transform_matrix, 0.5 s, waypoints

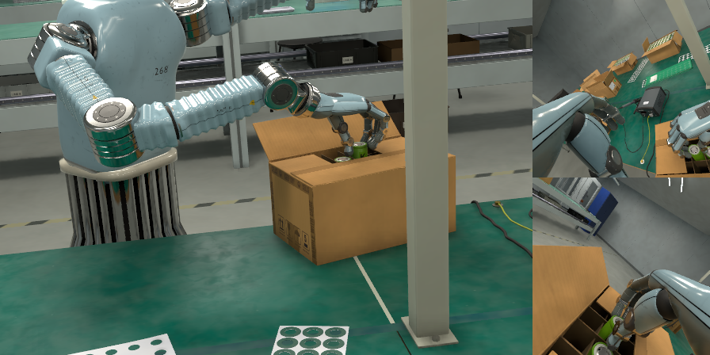R 583 106 168, 4 18 -98, 35 92 18, 26, tips 17 69 128, 25 111 127, 6 112 128, -11 106 123, -28 109 106. L 491 197 425, 0 0 -100, -100 0 0, 108, tips 16 -23 126, 25 -155 127, 6 -155 127, -11 -156 122, -28 -156 103. Camera 1467 -1259 631, -60 74 -30, 79 61 -7
right matrix: -0.937 0.348 0.039 0.583 0.349 0.919 0.182 0.106 0.027 0.184 -0.983 0.168; gripper: 0.026; thumb: 0.017 0.069 0.128; index: 0.025 0.111 0.127; middle: 0.006 0.112 0.128; ring: -0.011 0.106 0.123; little: -0.028 0.109 0.106
left matrix: 0.000 -1.000 -0.001 0.491 -1.000 0.000 0.000 0.197 0.000 0.001 -1.000 0.425; gripper: 0.108; thumb: 0.016 -0.023 0.126; index: 0.025 -0.155 0.127; middle: 0.006 -0.155 0.127; ring: -0.011 -0.156 0.122; little: -0.028 -0.156 0.103

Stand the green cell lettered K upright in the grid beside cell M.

right matrix: -0.937 0.348 0.038 0.582 0.349 0.919 0.182 0.106 0.028 0.184 -0.983 0.167; gripper: 0.038; thumb: 0.016 0.062 0.127; index: 0.025 0.116 0.127; middle: 0.006 0.117 0.128; ring: -0.011 0.117 0.123; little: -0.028 0.119 0.106
left matrix: 0.000 -1.000 0.000 0.491 -1.000 0.000 0.000 0.197 0.000 0.000 -1.000 0.425
